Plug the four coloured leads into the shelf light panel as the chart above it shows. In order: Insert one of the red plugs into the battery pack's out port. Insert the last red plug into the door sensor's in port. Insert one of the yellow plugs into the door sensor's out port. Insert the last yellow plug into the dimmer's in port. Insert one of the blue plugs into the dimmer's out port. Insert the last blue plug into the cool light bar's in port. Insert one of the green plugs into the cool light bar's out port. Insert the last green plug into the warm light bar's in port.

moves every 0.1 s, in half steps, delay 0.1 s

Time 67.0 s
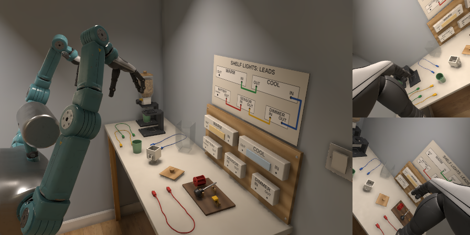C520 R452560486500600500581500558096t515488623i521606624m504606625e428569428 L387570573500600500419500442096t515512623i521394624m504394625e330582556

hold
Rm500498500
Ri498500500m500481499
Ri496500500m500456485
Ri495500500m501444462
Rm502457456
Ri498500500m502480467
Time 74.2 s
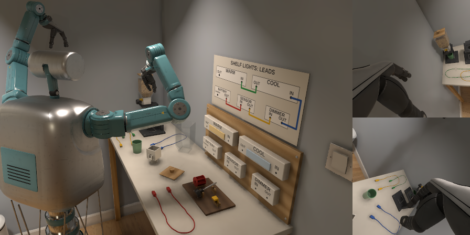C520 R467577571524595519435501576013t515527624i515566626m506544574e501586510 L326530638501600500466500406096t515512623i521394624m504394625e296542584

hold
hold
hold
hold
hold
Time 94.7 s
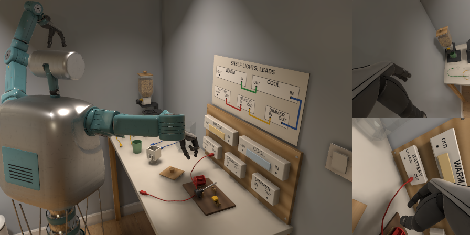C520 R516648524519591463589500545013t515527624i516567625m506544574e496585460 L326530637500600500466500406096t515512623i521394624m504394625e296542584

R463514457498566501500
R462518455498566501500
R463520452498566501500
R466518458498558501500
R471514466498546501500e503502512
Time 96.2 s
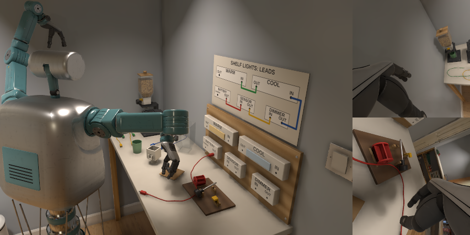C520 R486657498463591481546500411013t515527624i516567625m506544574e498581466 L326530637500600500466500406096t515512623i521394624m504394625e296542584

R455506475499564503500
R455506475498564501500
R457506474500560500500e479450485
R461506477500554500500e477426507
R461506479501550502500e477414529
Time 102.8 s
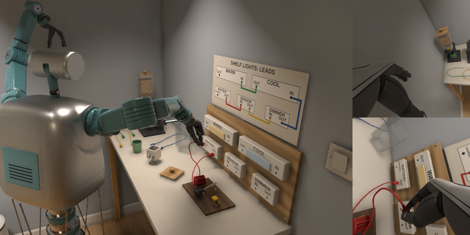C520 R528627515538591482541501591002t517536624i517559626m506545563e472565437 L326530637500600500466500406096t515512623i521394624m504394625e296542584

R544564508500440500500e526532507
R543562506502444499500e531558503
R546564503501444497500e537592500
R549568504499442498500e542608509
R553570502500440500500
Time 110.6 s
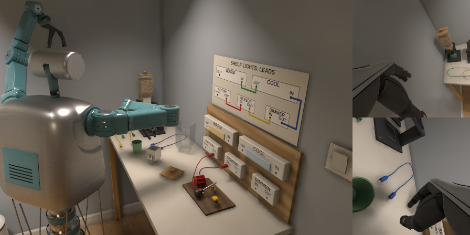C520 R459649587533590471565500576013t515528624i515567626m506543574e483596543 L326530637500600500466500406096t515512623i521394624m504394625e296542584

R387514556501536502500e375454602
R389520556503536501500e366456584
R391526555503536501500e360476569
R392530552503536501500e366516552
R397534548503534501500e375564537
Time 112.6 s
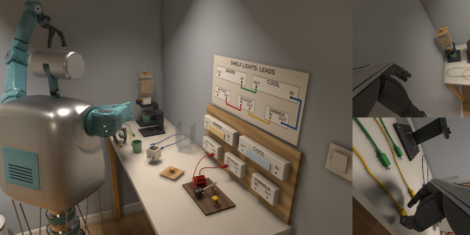C520 R414671608514591460594500533011t515529624i515565626m506543574e430607566 L326530637500600500466500406096t515512623i521394624m504394625e296542584

R500514500i501494500
Rt500505500i501494500
Rt499505500i500494500
Rt500505500i501493500
R497504499t500501500i500496499
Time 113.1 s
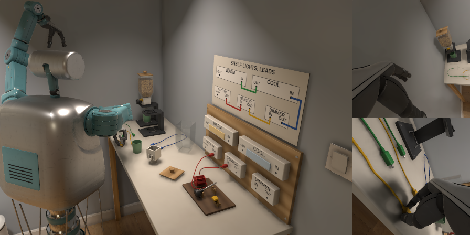C520 R415672608515591460594500533003t515534625i515560627m506544574e430608566 L326530637500600500466500406096t515512623i521394624m504394625e296542584

Rt501507497i502490496m500500499
Rt502514495i503484494m500500497
Rt502519493i504480492
Rm500500497
Rm500500497
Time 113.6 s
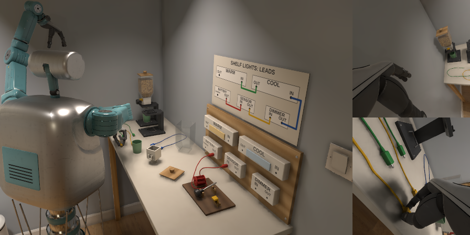C520 R415672608515591460594499533001t515535624i518559626m506544571e430608566 L326529637500600500466500406096t515512623i521394624m504394625e296542584

Rm500500497
Rm500500497
hold
Rt503517494m500500497
R498500501
R500490500
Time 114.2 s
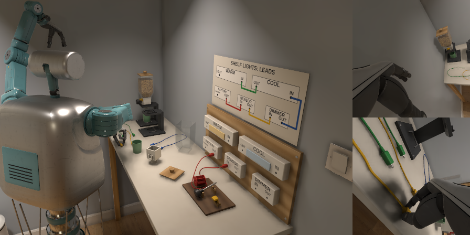C520 R415672608515591460594499533001t515535624i518558626m506544566e430608566 L326530637500600500466500406096t515512623i521394624m504394625e296542584

R512466497501498502500m500501497
R528434495500492500500t503512496i500486495
R546408490500486500500t503508498i499491497e569428500
R559392487500482500500i499490496e581396491
R569386485500480500500t502511497i500488496e578372479
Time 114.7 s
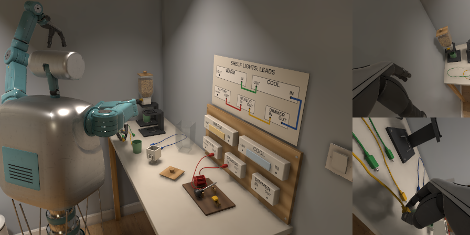C520 R421657607517591462592500540002t516535624i517559626m506545563e444594566 L326530637500600500466500406096t515512623i521394624m504394625e296542584

R576386485498480501500t502513496i501486495e568360464
R578386484498480501500t501516495i502485495e557362449
R579386483498480501500t502517494i503483494e560390441
R581388482497480499500t501519493i503482493e557408434
R581390482499480498500e554418426
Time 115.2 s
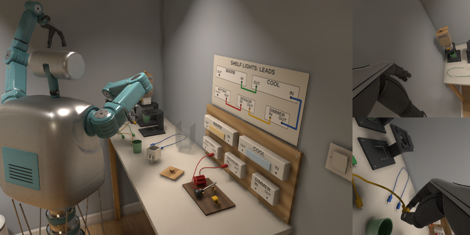C520 R441628603523591466583500556002t517535624i516558626m507545563e460562553 L325530637500600500466500406096t515512623i521394624m504394625e296542584

R581390482500480500500e554434424
R581390480500480500500e556452424
R584392479500480500500e555464422
R585394475499480498500e550472422
R587396469499480498500e548478420
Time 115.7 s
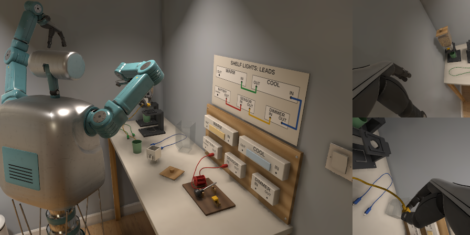C520 R465596597530591471570500572002t517535624i516558626m507545563e474550532 L326530637500600500466500406096t515512623i521394624m504394625e296542584

R586400463500480500500e543484420
R588404456500478500500e541492421
R590408451499478498500e538500422
R590412444499480498500e537508425
R589416436500480500500e534514430
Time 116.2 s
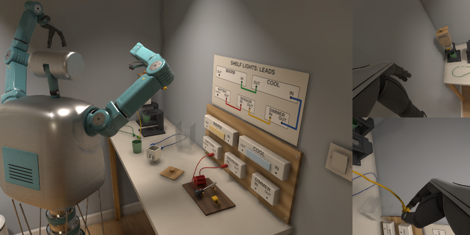C520 R488572585535591477555500584002t517535624i516558626m507545563e485548511 L326530637500600500466500406096t515512623i521394624m504394625e296542584

R589422425500480500500
R587432417499478498500
R587440411497478499500
R585448405497480499500
R582458398499480498500
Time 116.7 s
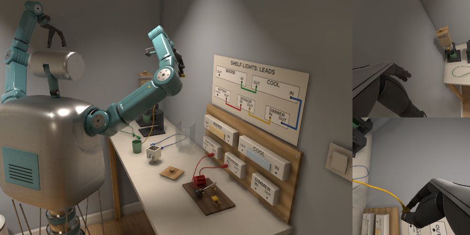C520 R509556566538591483540500592002t517535624i516558626m507545563e493555494 L326530637500600500466500406096t515512623i521394624m504394625e296542584

R579468391499480498500e523544450
R577478385499480498500e522548459
R577488385497480499500e517544463
R577500385498480501500e514540464
R574514384498480501500t500518493i503481492e513540467
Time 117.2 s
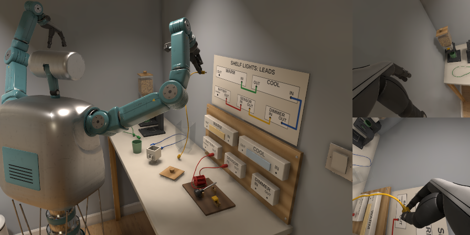C520 R530549538541591491522500597002t517535624i516558626m507545563e498566482 L326530637500600500466500406096t515512623i521394624m504394625e296542584

R570534390499480498500e513548467
R567558398499480498500
R556584415497480499500
R542606433497478499500t500512496i502487495
R529622454497478499500t500508498i501491497
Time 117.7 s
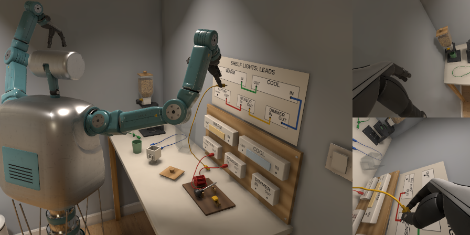C520 R546564512542591499504500600002t515535624i516558626m507545563e500583471 L326530637500600500466500406096t515512623i521394624m504394625e296542584

R518632471500480500500
R511636480501480502500
R509636484501480502500t501511497i502489497
R509636484500480500500t501513496i502487496
R507636484500480500500t502515495i503485495
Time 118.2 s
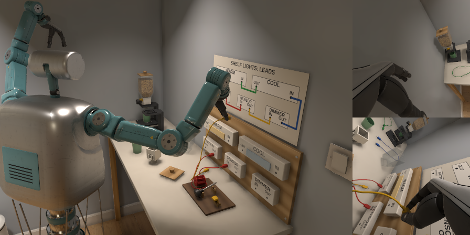C520 R551602505541591507484500599002t515534624i516558626m507545563e493605455 L326530637500600500466500406096t515512623i521394624m504394625e296542584

R506638483500478500500t502516494i503484493
R506636483501478502500t502518494i503482493
R506636483501480502500t502519493i503481492e471548482
R507636486500480500500e477544492
R513626490500482500500t502516495i502484494e486534502
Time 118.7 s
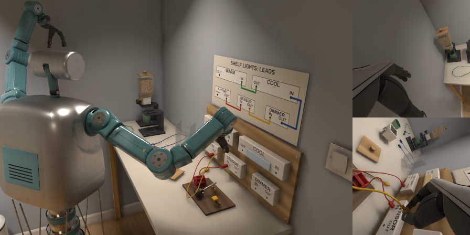C520 R552638501539591514465500594002t515535624i518558626m507545563e485619448 L326530637500600500466500406096t515512623i521394624m504394625e296542584

R520606496500486500500t502517494i501482493e497520510
R520578501500492500500t503518493i501481492e506512515
R517546504
R512520504
Rt502512496i502487495
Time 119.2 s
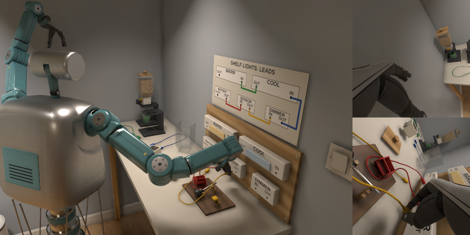C520 R556655501538591517459500591002t515535624i516558626m507545563e486621451 L326530637500600500466500406096t515512623i521394624m504394625e296542584

Rt502508498i501491497
R500500500
hold
hold
R506500504498502501500
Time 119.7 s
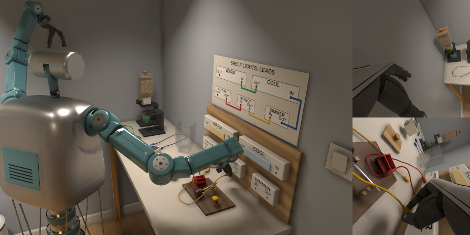C520 R557656501538591517459500591003t515534624i516558626m507545563e486621451 L326530637500600500466500406096t515512623i521394624m504394625e296542584

R512500508499504503500
R514500507499504503500
R511500506
R510500504
R510500504
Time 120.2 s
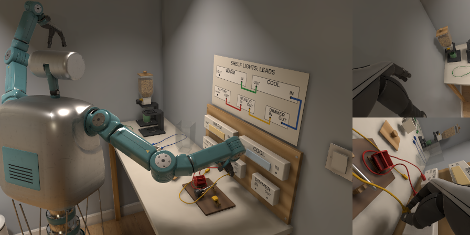C520 R559656502537592515461500592003t515534624i516558626m507545563e488619453 L326530637500600500466500406096t515512623i521394624m504394625e296542584

R510500504500498500500e508482503
R509498505500496500500t501511497e510480504
R508500503t501512496i502489496e508484503
Rt500514496i502487496
R505500502501500497500t500516495i502485495
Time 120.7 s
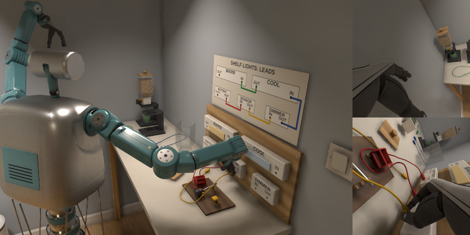C520 R561656503536592516459500591002t517535624i516558626m507545563e490616454 L325530637500600500466500406096t515512623i521394624m504394625e296542584

Rt500517494i503483494
Rt500518493i503481492
R507502501500498500500t501523490i505475489
R512502504501490497500t503536481i508463479m500500501
R517500506504482494500t504541476i509459474
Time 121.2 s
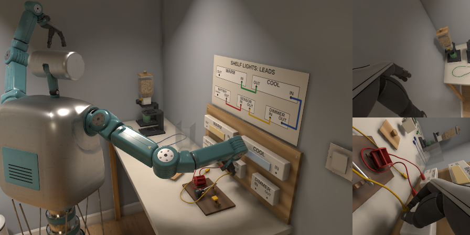C520 R561656503536592518457500590000t518536624i516558626m507545563e491615455 L325530637500600500466500406096t515512623i521394624m504394625e296542584

R520500507503480492500i509458473e522474523
R520500507502484495500m500500499e522468523
R516500507500488496500t501539477e521470520
R516500509500492496500
R516500509501496497500t501539477i509457472
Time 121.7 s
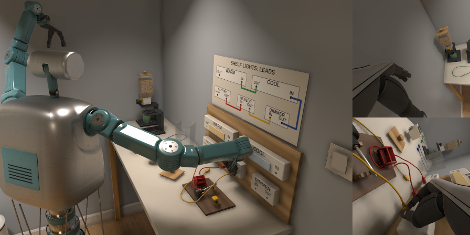C520 R563656504536590523445500584000t521538623i516559626m507545563e495610459 L325530637501600500466500406096t515512623i521394624m504394625e296542584

hold
R509502507502508499500
R502502506500518500500
R496504501500528500500
R493504499500530500500
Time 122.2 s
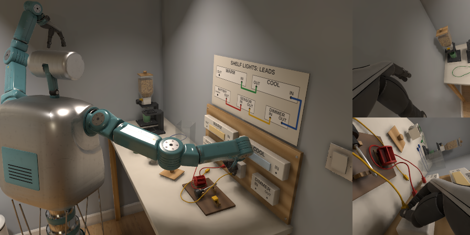C520 R563656504537591520453500588000t521538623i516559626m507545562e492612456 L325530637500600500466500406096t515512623i521394624m504394625e296542584

R495502498501520502500
hold
hold
hold
Rt502529486i506468484
R498500501t501509497i502490497
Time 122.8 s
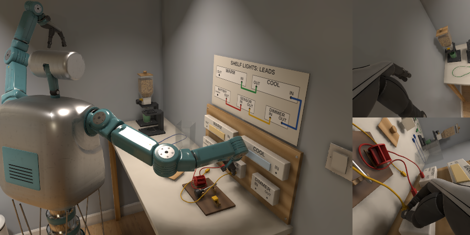C520 R562656504538591517460499592000t519537623i516559626m507545562e490613453 L326530637500600500466500406096t515512623i521394624m504394625e296542584

Rt500499500i500501500
R499500498t500499500i499501500
Rt500499500i499502500
Rt500499499i500502499
Rt500494499i500505499m500500502
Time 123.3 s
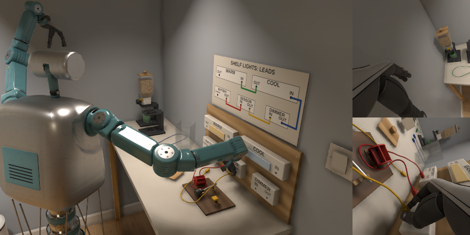C520 R562656503538591517461500592004t519535624i515562626m507545562e490613453 L326530637500600500466500406096t515512623i521394624m504394625e296542584

R497496499t498492500i500507499m500499505
R493486499i500504500m500499508
R480472493t497497501i500501500m500500505
R457454485500496500500m500500503
R429454479500490500500m500500502
